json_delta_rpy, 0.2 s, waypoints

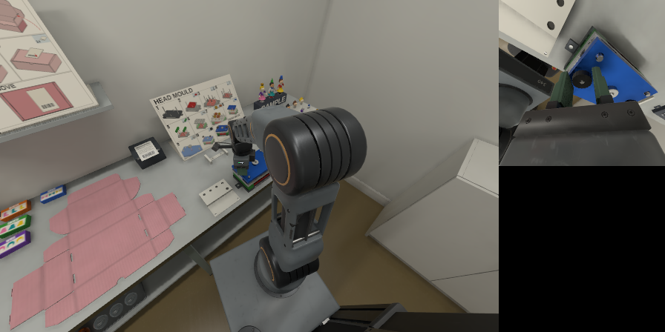R 404 -38 101, 0 0 -100, 87 -50 0, 34. Base. Head -27 49. Camera 9 131 611, 58 -30 -76, -45 -89 0

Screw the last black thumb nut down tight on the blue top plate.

{"arm": {"position": {"x": -0.2, "y": 0.6, "z": 0.0}, "rotation": {"roll": 0.0, "pitch": 0.0, "yaw": 51.5}}, "head": {"pan": 0.4, "tilt": -0.1}}
